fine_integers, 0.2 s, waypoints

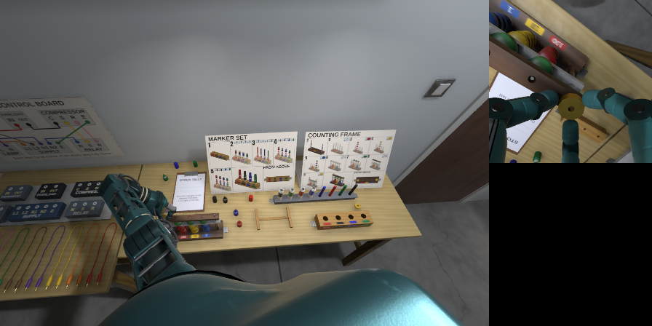R 554 21 954, 0 0 -100, 44 90 0, 30, tips 0 -24 152, 20 12 153, -20 12 152. Base. Head -35 52. Camera 92 -43 1726, 50 -35 -79, -57 -82 0
55375,2056,95355,-7157,-30564,-50,3024,0,-2382,15219,2010,1160,15255,-2012,1162,15203,0,0,0,-6097,9072

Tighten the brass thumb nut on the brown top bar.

55222,2194,95344,-1745,-31418,8,2990,0,-1982,15219,2010,1160,15156,-1712,962,15203,-5,0,2,-6081,9069
